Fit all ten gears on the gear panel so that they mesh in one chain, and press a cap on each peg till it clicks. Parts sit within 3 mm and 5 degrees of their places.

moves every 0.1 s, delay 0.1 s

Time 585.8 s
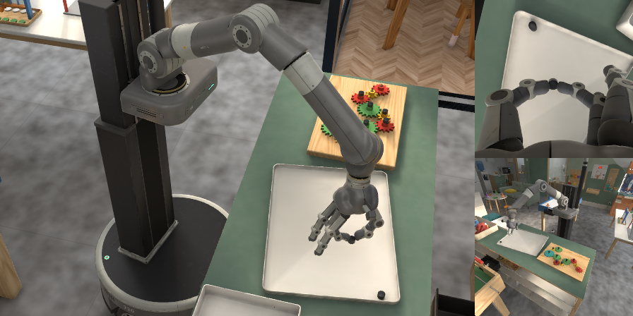C542 R577809516501598478402496480012t500480658i530597675m500515660r470597675e510688583

R513500553501491501500
R514500554501491501500
R514500554500491500500
R513500553500491500500
R513499553501491500500
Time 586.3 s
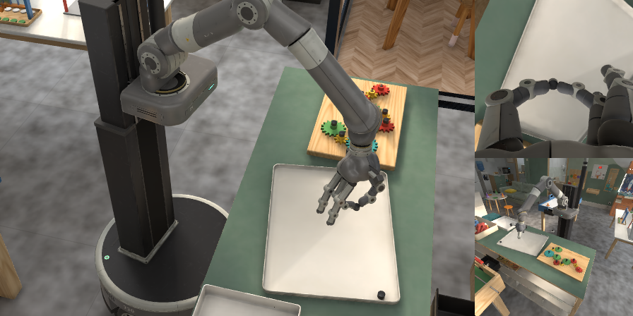C542 R584809545505598479407496464012t500480658i530595676m500515660r470596676e512680597

R513500553501491500500e502493519
R513500553501491501500e502494519
R513500553501491501500e504496521
R514500554500490500500e504496522
R514500554500490500500
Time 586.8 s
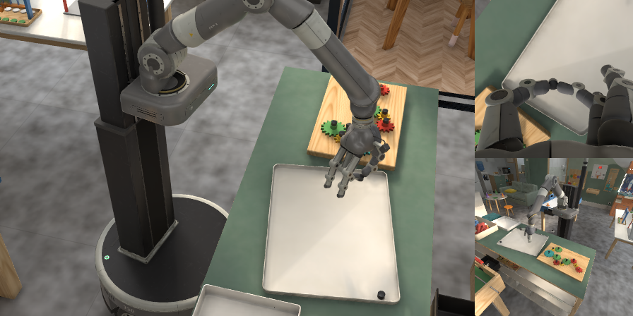C542 R592809575507598481415496448012t500480658i530595676m500515660r470596676e514677609

R513500553500491500500
R513500552500491500500
R513500553501491500500
R513500553501491500500
R513500553500491500500e505504520
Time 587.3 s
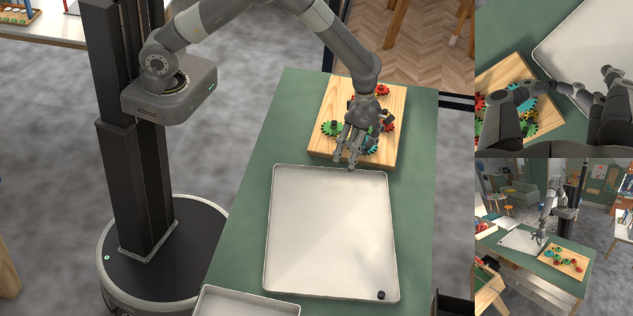C542 R600809604511598482425496434012t500480658i530595676m500515660r470596676e517678622

R514500554500491500500e506505519
R514500553500491499500e506506520
R513500553500491499500e506507521
R513500553500491500500
R513499553500490500500
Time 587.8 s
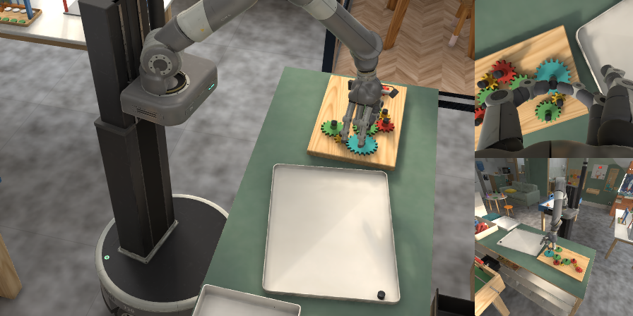C542 R607809634514598484438496422012t500480658i530595676m500515660r470596676e521682633

R513500553501490500500
R513500553501491499500
R513500553500491499500
R513500553500491500500
R513501553500491500500e510520521
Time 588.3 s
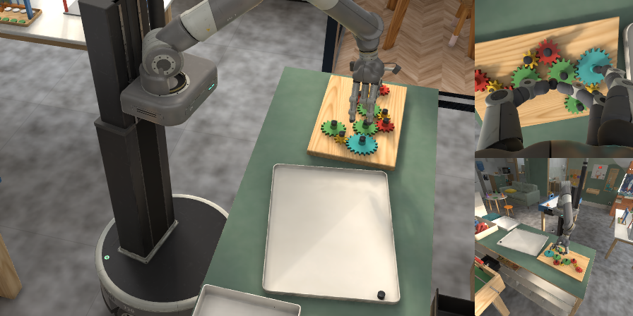C542 R615809663517598487453496412012t500480658i530595676m500515660r470596676e525689646

R514502552500491499500
R513504552501491499500
R512507550501491500500
R511511542500492500500
R508515532500494499500
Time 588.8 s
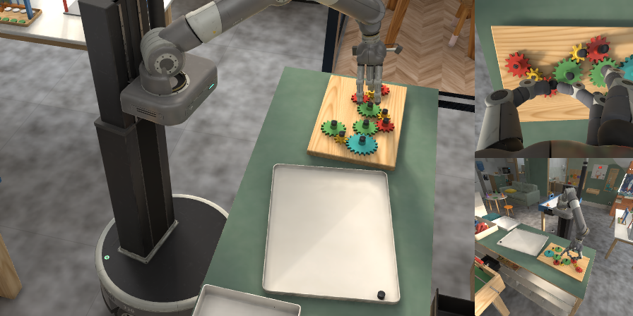C542 R622812691518598490469496405012t500480658i530595676m500515660r470596676e530704659

R504517518
R502516507501499499500
R501511500
R500505500
hold
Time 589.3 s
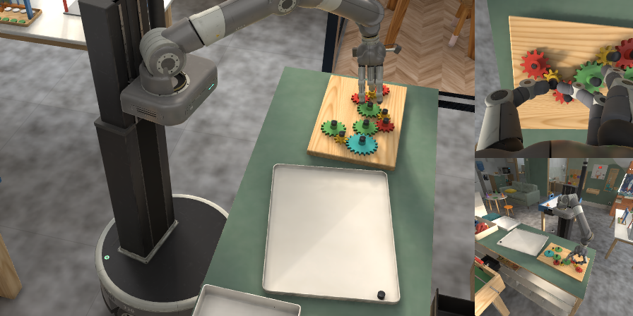C542 R624819698519598491473496404012t500480658i530595676m500515660r470596676e532710662

hold
hold
R500500499
R499502499
R499504500
R499505500
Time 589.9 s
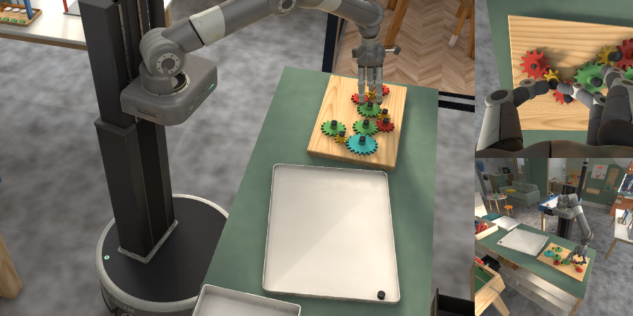C542 R624820698519598491472497404012t500480658i530595676m500515660r470596676e532711662

R500505500
R500505499
R500505500
R500505500
R499505500
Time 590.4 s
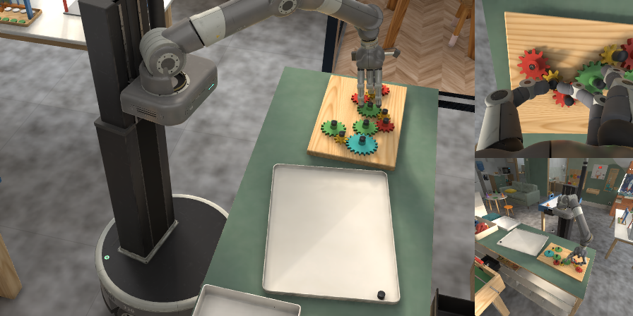C542 R624823698519598491472497404012t500480658i530595676m500515660r470596676e532712662

R499507500
R499509500
hold
R501501500500500500500
R500500500
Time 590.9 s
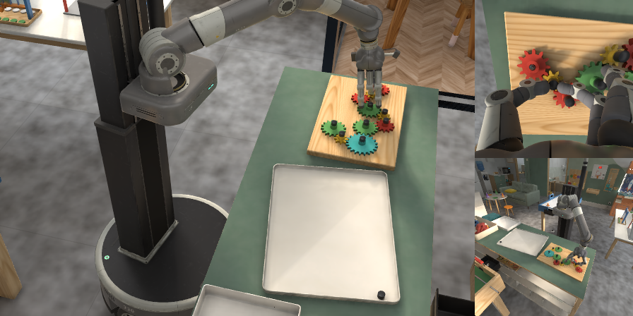C542 R624823698520598491472497404012t500481657i530595676m500516660r470596676e532712662

R500501500
hold
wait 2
R499501500499500501500m500492497r500499500
R499500500t500502499m500496499
R499499500t500500499m500501500r500501500
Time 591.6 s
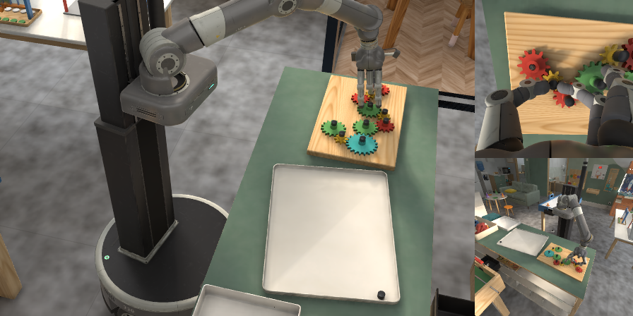C542 R624823698519598491472496404012t500481658i530595676m500516660r470595676e532712663

Rt500498500m500502500r500501500
Rt500497500m500504500
Rm500503500
Ri500513493m500502500r500513493
Ri500520489m500501500r500517490
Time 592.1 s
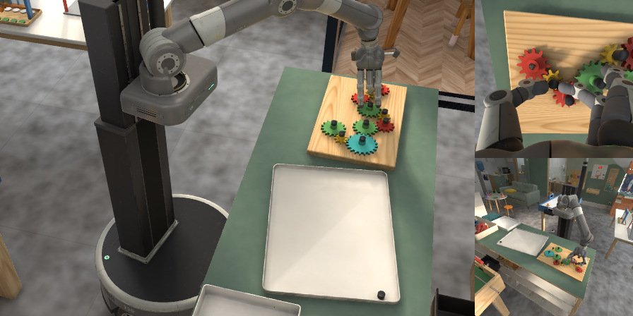C542 R624823698519598491472496404018t500478658i530595676m500519660r470596676e532712663

Ri500520488r500519489
R500496500i500517488r500516489
R500490500i500511491r500512490
R500483497i500508493
R499476491500501500500i500505496r500505496
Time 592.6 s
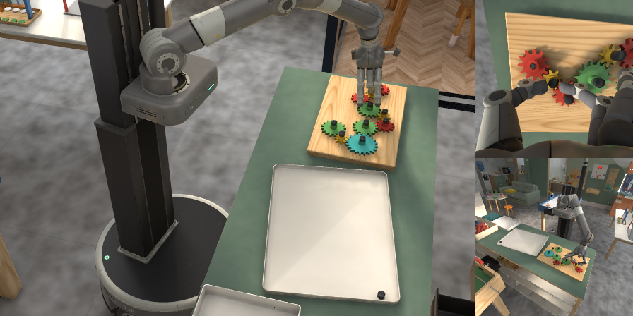C542 R624820698519598491472496404019t500478658i530621660m500520660r470619662e531709662

R497476479500502500500r500506495
R495481463500504499500
R494488451500506499500r500505496
R493493448500506499500r500502498
R492496448499506499500
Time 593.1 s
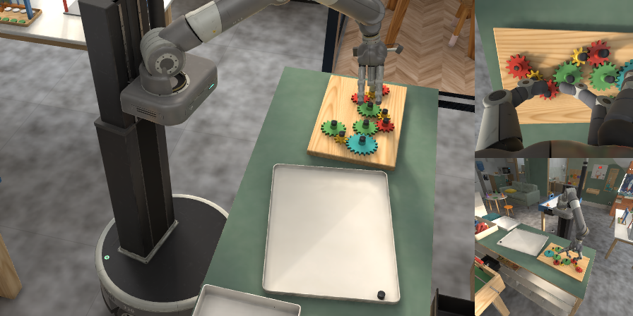C542 R621810680520597489466497406019t500478658i530625657m500520660r470624658e527694652

R492498447499506499500e495482475
R493499447499506499500r500503497e496485474
R493500446499506499500r500503497
R493500448499506499500
R493500448499507499500
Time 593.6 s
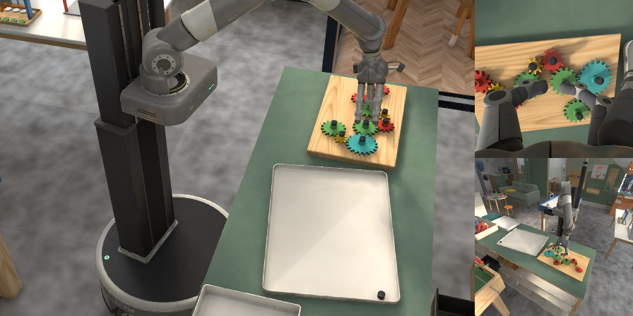C542 R617809651522597486455497411019t500478658i530625657m500520660r470622659e524685639

R493500447499507499500
R493499446499506499500
R493500447499506499500r500504496
R493500448499506499500
R493500448499506499500e496496476
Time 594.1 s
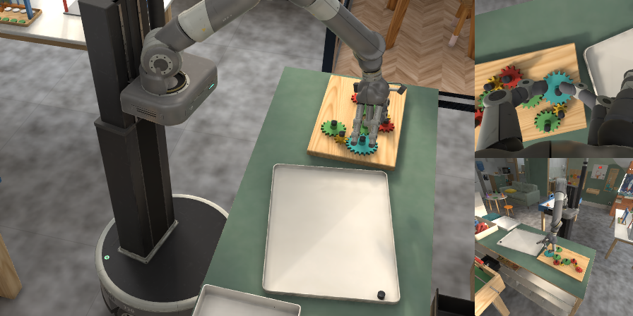C542 R613809622522596482445497417019t500478658i530625657m500520660r470622659e521681628

R493500447499506499500
R493499447499506499500
R493500448499507499500
R493500448499507499500
R493500446499506499500
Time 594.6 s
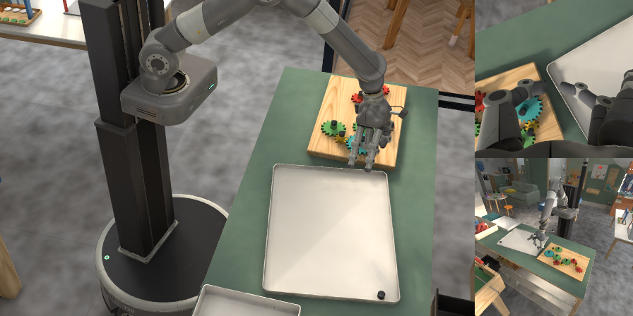C542 R609809593521595477435497424019t500478658i530625657m500520660r470622659e519680616

R493500447499506499500
R493500447499506499500
R493500447499506499500e497505476
R493500447498506499500e497506476
R493499447498506499500
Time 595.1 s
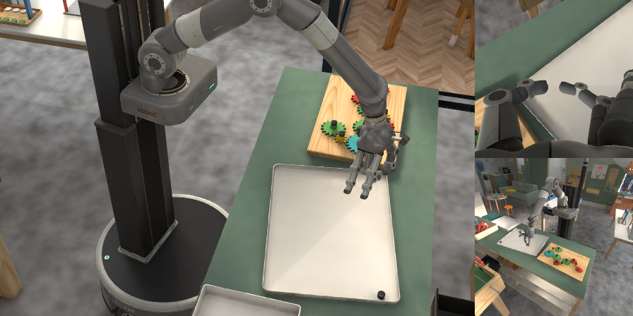C542 R605810563520594474427496432019t500478658i530625657m500520660r470622659e518683604

R493499448499506499500
R493500448499506499500
R493500447498507498500
R492500447498506499500
R493500447499506499500
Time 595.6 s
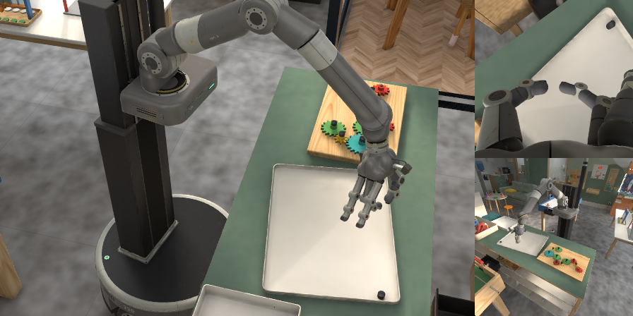C542 R601809534518593469419496442019t500478658i530625657m500520660r470622659e517689592

R493500447499506499500
R493500447498506499500e496518475
R493501448498506499500
R493504448498506498500
R493509449498506499500
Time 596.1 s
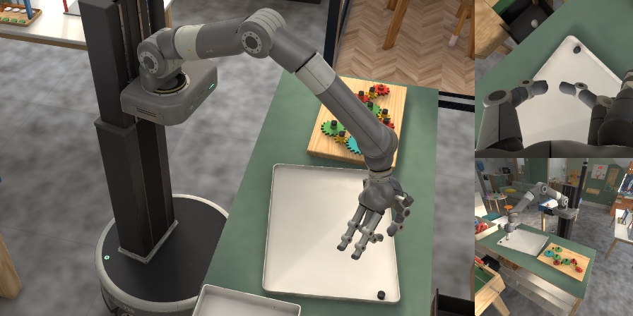C542 R597810505515592465413496452019t500478658i530625657m500520660r470622659e515700578

R494514452498506499500
R495520460498505499500
R497524471499503499500
R498524482499502499500
R499520492
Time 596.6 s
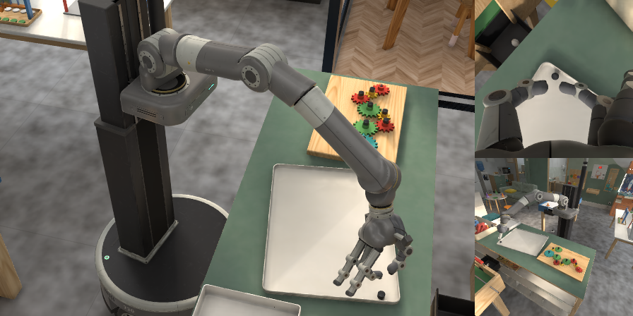C542 R594820483513592463409496460019t500478658i530625657m500520660r470622659e516719569

R500513497
R500507499
hold
hold
hold
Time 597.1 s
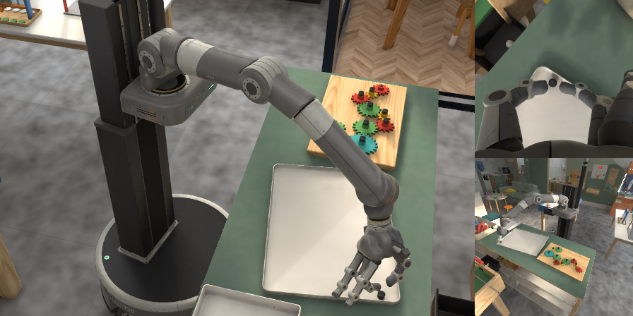C542 R594825482513591462408497460019t500478658i530625657m500520660r470622659e517722568

hold
R500505500
R499511501
R500515501
R500515500
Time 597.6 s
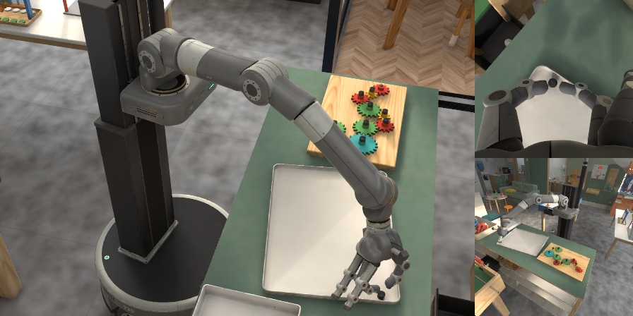C542 R594829482513591462408496460019t500478658i530625657m500520660r470622659e517725568

R500512500
R500508500
R500503500
Rr500503498
Rr500503497
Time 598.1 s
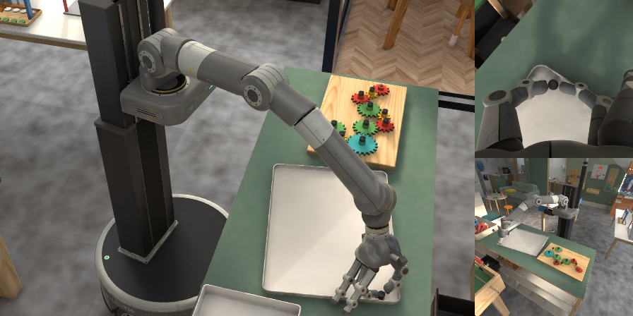C542 R594833482513591461408496460019t500478658i530625657m500520660r470623659e518728568

hold
Rt500504500m500496500
R500501500t500505500m500495500
Rt500505500m500495500
R500501500t500504500m500495500r500500501
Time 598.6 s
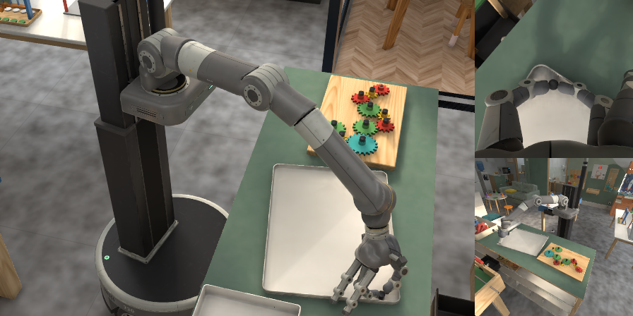C542 R594833482513591461408497460013t500481658i530625657m500517661r470625656e518728568

R500501500t500500499m500497498r500499501
R500502500t500502498i500496504m500494497r500495505
Rt500503497i500493506m500492495r500492507
Ri500493506r500490508
Rt500505498i500492506m500492496
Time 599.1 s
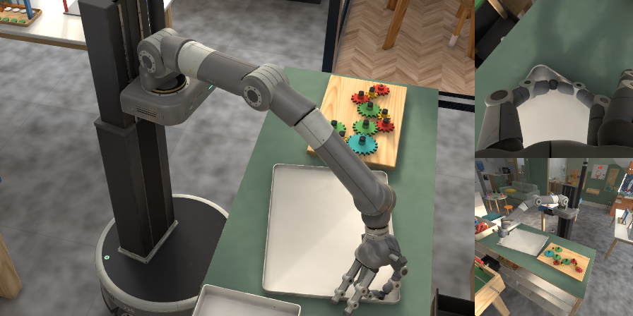C542 R594833482513591461409496460013t500480658i530619662m500516660r470621660e518728568

R501500501i500492506
R501495501i500492506r500492506
R501487501t500505497i500492505r500492506
R501476502i500492505r500492506
R501466504500500500500i500492505r500492505
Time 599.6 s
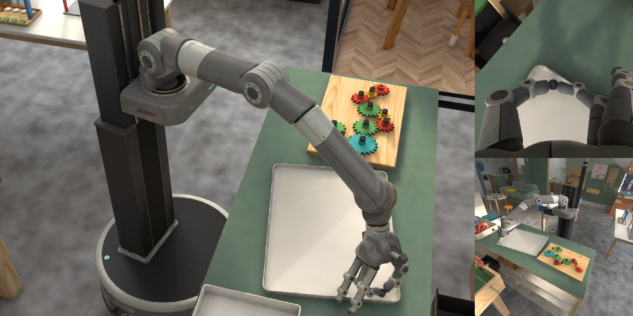C542 R594828482513591461409497460012t500480658i530607670m500516660r470611668e517723569

R502460514500497500500i500492505r500492505e494462507
R504460527500494500500e492454510
R506468539500492500500i500496502r500494503e494454518
R509479548500491500500e498461522
R509488551501490501500
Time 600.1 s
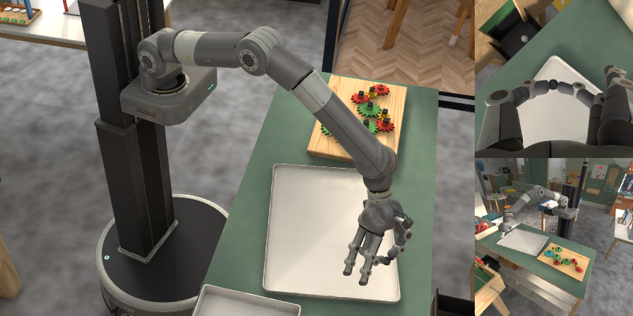C542 R597810499519591463414497449012t500480658i530599675m500516660r470601674e514700577

R509493552501489501500i500498500r500496502
R508497553500489501500
R509499554500489500500i500497501r500496502
R510500554501489500500i500497501
R509500553501489501500
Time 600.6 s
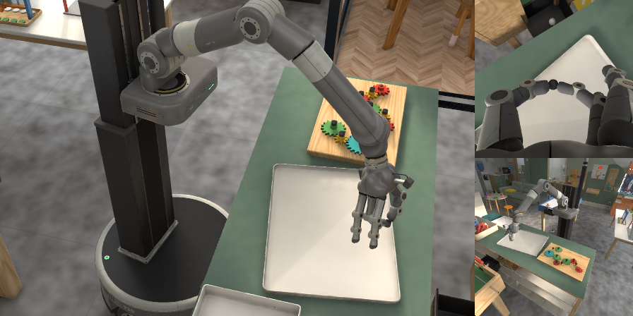C542 R602808528526591467426497432012t500480658i530596675m500516660r470597676e514687589

R509500553501489501500e499487517
R509500554500489500500e499488516
R509500553500489500500e500489518
R509500554501489500500
R509500553501489500500
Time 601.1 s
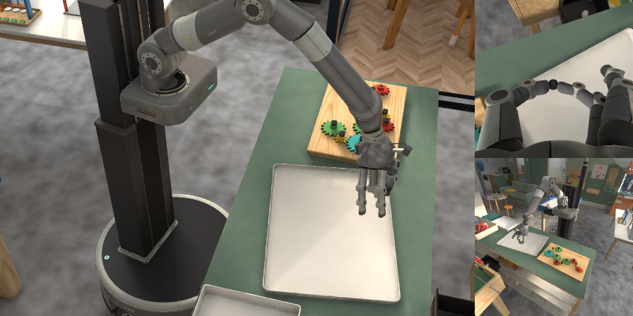C542 R608808558532591474442496418012t500480658i530594676m500516660r470596676e514681600

R509501553501489501500
R509500553500489500500
R509500553500489500500
R509500553501489500500
R510500553501489500500
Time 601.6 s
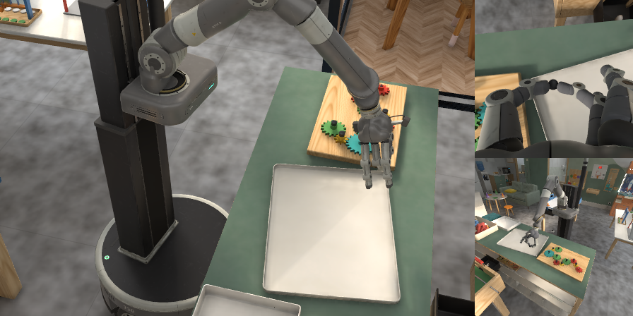C542 R613808588536591481461497408012t500480658i530594676m500516660r470596676e516678611

R509500554500489500500e503499516
R509499554500489500500
R509499553500489500500
R509500553501489500500
R509500553501489500500
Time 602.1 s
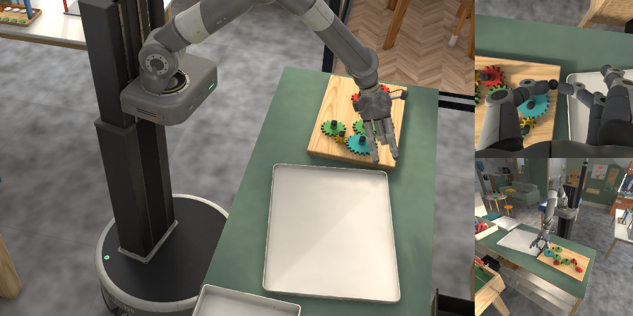C542 R618808617539591489481497402012t500480658i530594676m500516660r470596676e518678621

R509500553500489500500
R509500554500489500500e506507515
R509501553500489500500e507508512
R509500552500489499500
R509500553501488500500
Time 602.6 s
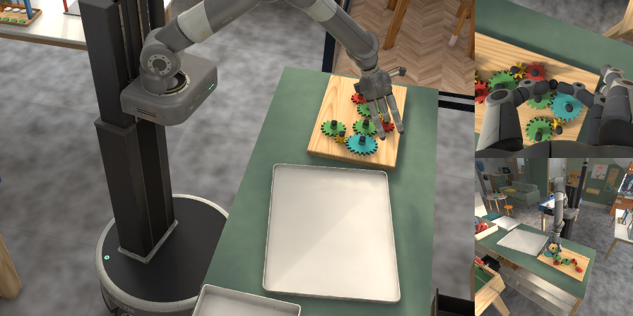C542 R624808647541591497502496400012t500480658i530594676m500516660r470596676e522682629

R509499554501488500500
R510499553500489500500
R509500553500489500500
R509500554501489499500
R509501553501489499500e510518515
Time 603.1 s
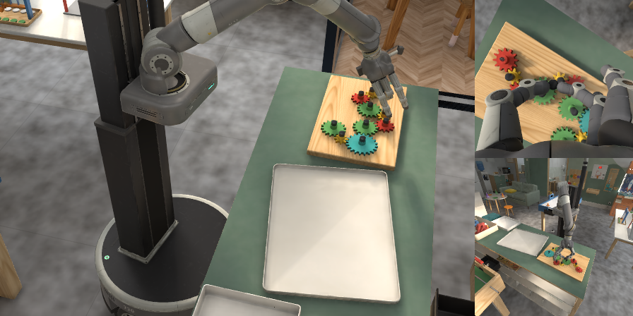C542 R629808677540591507524497403012t500480658i530594676m500516660r470596676e527689638

R508503552500489500500e511522516
R509506551500490500500e511525518
R508510548501490499500e511526519
R506515536501492499500e510525516
R504520524500495499500e508523512
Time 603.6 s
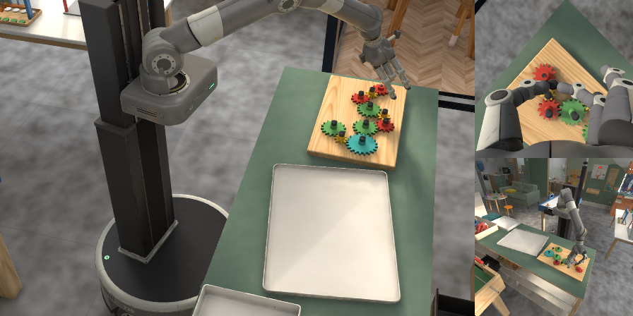C542 R633812703538591514541497409012t500480658i530594676m500516660r470596676e532703648

R502520511
R500516503
R500509499
hold
hold
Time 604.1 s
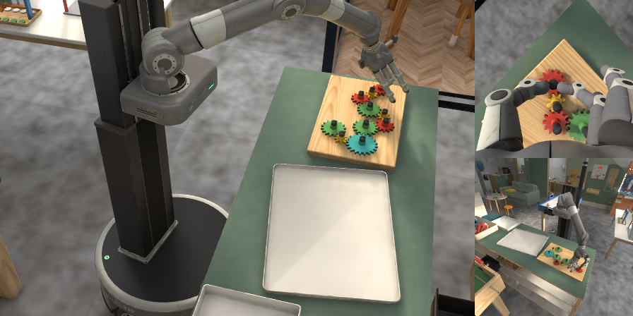C542 R634820706538591515543496410012t500480658i530594676m500516660r470596676e534708650

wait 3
R500500500
R499502499
R499504499
R499505499
R500505500
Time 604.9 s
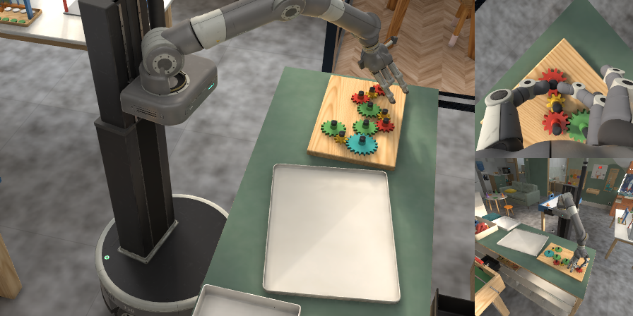C542 R634821706538591515543496410012t500480658i530594676m500516660r470596676e534709650

R500505500
R500505500
R500504500
R500505500
R500507500
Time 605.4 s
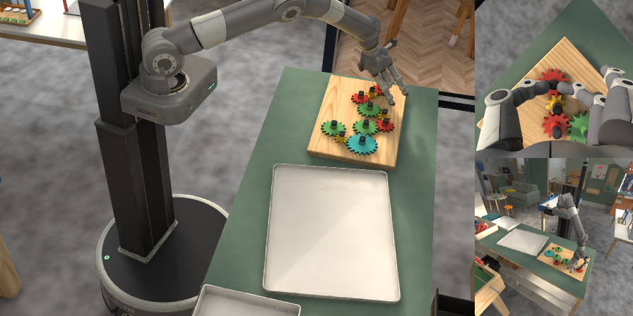C542 R634823706539591515543496410012t500480658i530594676m500516660r470596676e535710650

R499509500
hold
R500500500
hold
R500501500
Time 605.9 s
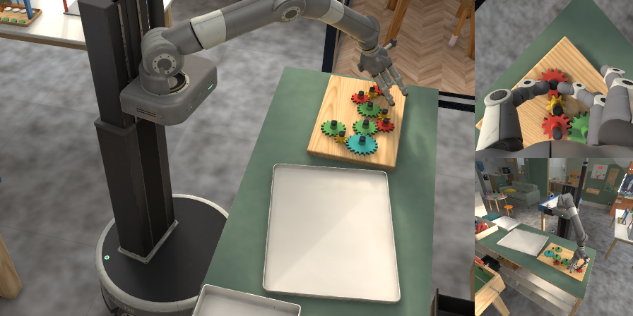C542 R634823706538591515543496410013t500480657i530594676m500516660r470596676e535710651

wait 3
R500500500t500504498m500495498r500499500
R500499500t500501500m500499500r500499500
Rt500499500m500501500r500501500
Rt500497500m500503500r500501500
hold
Rt500498500i500509496m500503500r500508496
R499499500t500497500i500516491m500504500r500516491
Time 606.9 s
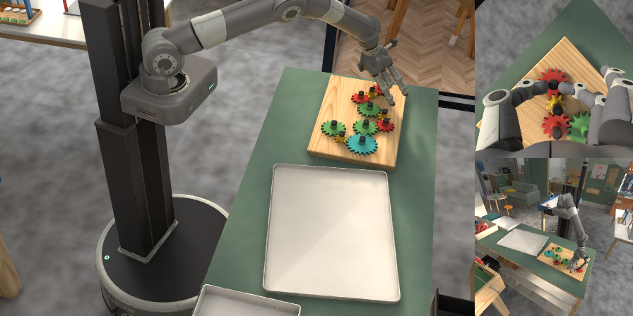C542 R634823706538591515543496410018t500478658i530596676m500519660r470598675e535710651

R499494499t500489501i500517491m500512500r500521487
R500487499t500484504i500516490m500520507r500518487
R500479500t500483509i500513491m500518509r500513490
R499471500500500501500t500488507i500512491r500505496
R496463498499500504500t500493505r500505496
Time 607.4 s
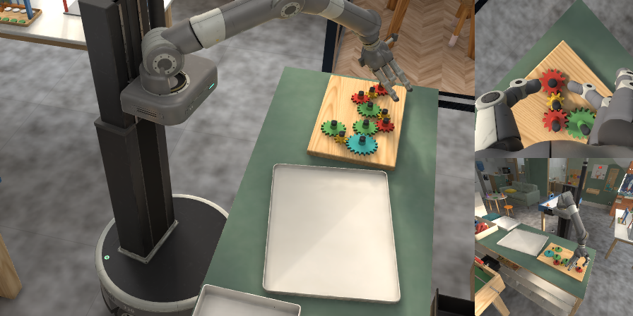C542 R634814706538591515543497410055t500461664i530619661m500539668r470620661e533705649

R493458496497499506500i500505496r500505496
R488457494496499510500
R484459494495500514500
R483464493494500515500
R483471493494500515500
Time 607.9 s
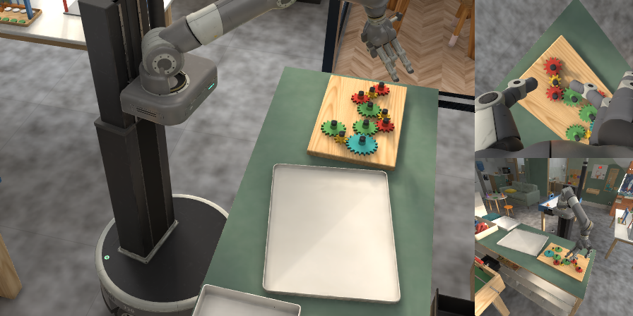C542 R626792703520598508544498410059t500458667i530624657m500540669r470624657e530698650

R485478494494500514500t500499500
R487484495495499512500
R490489496496499509500
R492492497497500507500
R495496498
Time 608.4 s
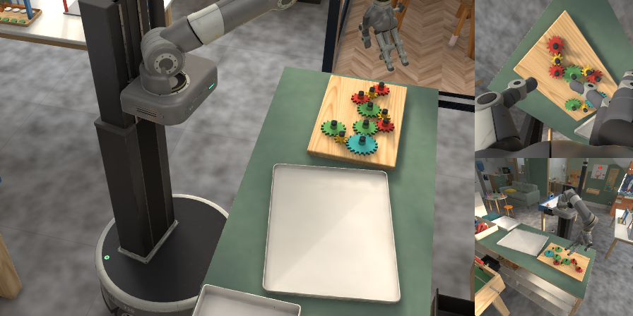C542 R620783700502600501545500411060t500457667i530624657m500540669r470625657e531703656

R498499499499500502500
hold
R499500499
hold
hold
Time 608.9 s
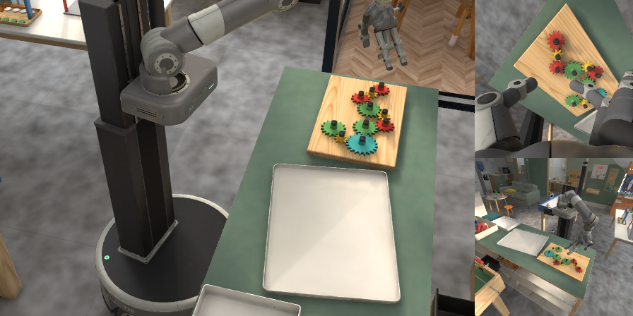C542 R619783700500600500545500411060t500457667i530624657m500540669r470625657e531704656

hold
R500500500
hold
hold
hold
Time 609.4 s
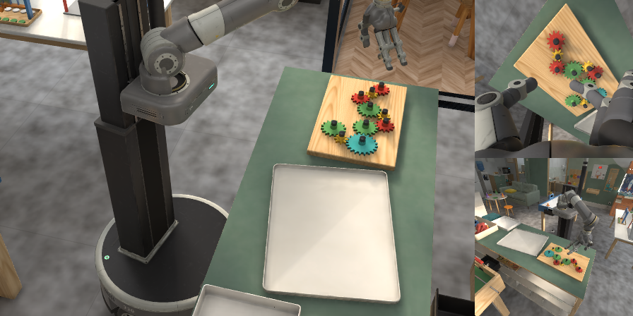C542 R619783700500600500545500411060t500457667i530624657m500540669r470625657e531704656

done
